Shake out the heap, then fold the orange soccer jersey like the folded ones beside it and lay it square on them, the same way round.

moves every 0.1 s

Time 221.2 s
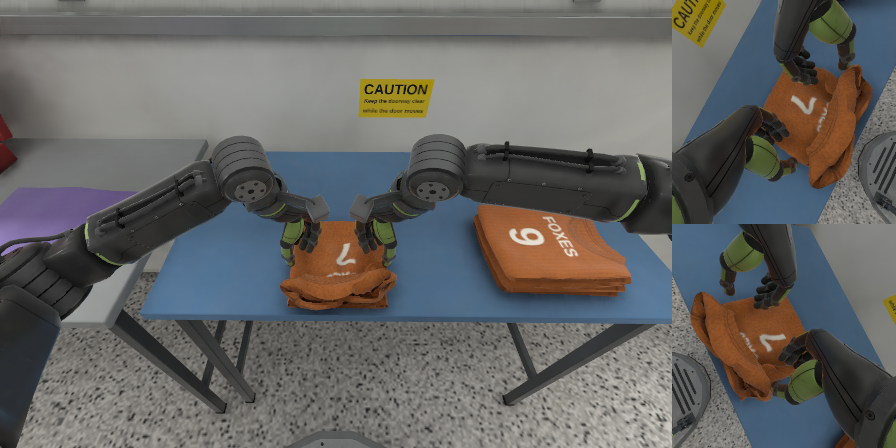C547 R520610335510597477449525582034t515522624i521571625m504572625r488572621l473574609e600552301 L484610336490597478448476418035t515478624i521428625m504429625r488428621l473426609e408581300 E500547

R500499516 L499499516 B483500500
R500499516 L499499516 B483500500
R500498516e494498504 L500499515 B483500500
R500499517e493498504 L500499516 B483500500
R500499517e493499504 L500499517 B482500500
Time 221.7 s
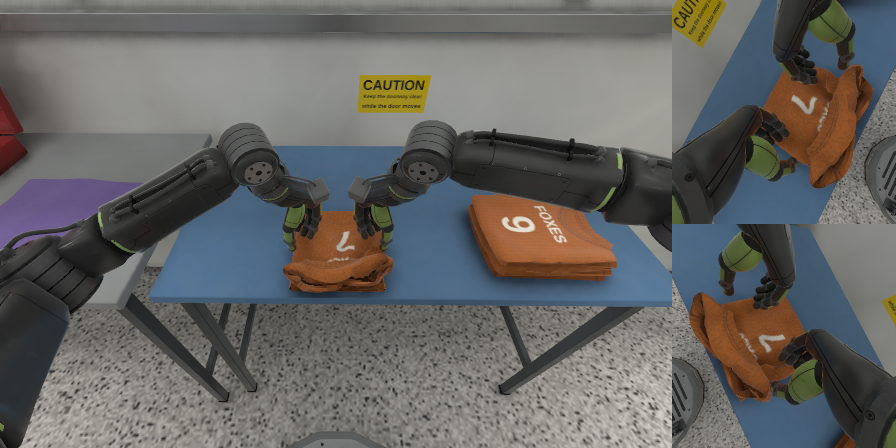C547 R520610345510597477449525582034t515522624i521571625m504572625r488572621l473574609e597552303 L484611345490597478448476418035t515478624i521428625m504429625r488428621l473426609e410580302 E500547

R500500516 L500499516 B483500500
R500498516 L500498516 B483500500
R500498516 L500499516 B483500500
R500499516 L500500516 B483500500
R500499515 L500499515 B483500500
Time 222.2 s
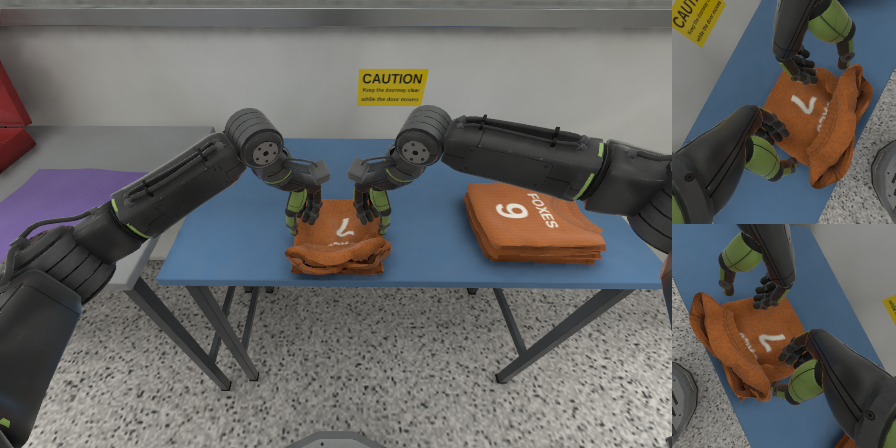C547 R520610354510597477449525582034t515522624i521571625m504572625r488572621l473574609e593552305 L484610354490597478448476418035t515478624i521428625m504429625r488428621l473426609e414578305 E500547

R500499515 L499499516 B483500500
R500499516 L500499516 B483500500
R499499515 L500498514 B484500500
R500499514 L500499514 B484500499
R500499514 L500499514 B485500499
